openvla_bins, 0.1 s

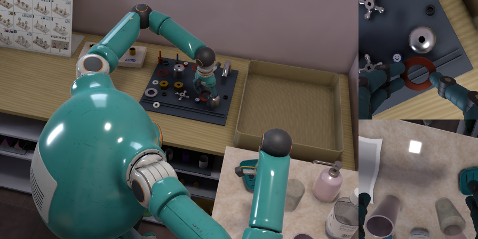R 224 216 1081, -2 68 73, -1 -73 68, 126, tips 0 -75 146, 12 74 147, -12 74 147. L 108 -106 1581, 7 49 87, 69 61 -40, 33, tips 0 24 145, 12 -26 147, -12 -26 146. Base. Camera 1187, 1 -68 -73

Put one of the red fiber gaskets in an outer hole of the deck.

128 128 128 128 128 128 255 128 128 128 128 128 128 128 128 128 111 117 134 125 127 128 37 128 128 128 128 128 128 128 128 128 128 128 128
